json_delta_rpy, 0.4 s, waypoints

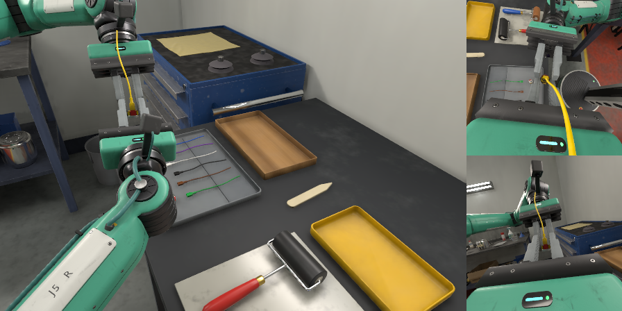R 474 338 234, -39 88 26, 91 41 -5, 22. L 463 360 219, 27 -58 -77, -91 -43 0, 18. Camera 695 -151 483, -6 82 -57, 100 9 2

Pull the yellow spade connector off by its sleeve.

{"right": {"position": {"x": -0.1, "y": 0.2, "z": 1.6}, "rotation": {"roll": 0.9, "pitch": -1.8, "yaw": 0.7}, "grip": 0.00}, "left": {"position": {"x": -0.1, "y": -0.1, "z": 0.1}, "grip": 0.00}}
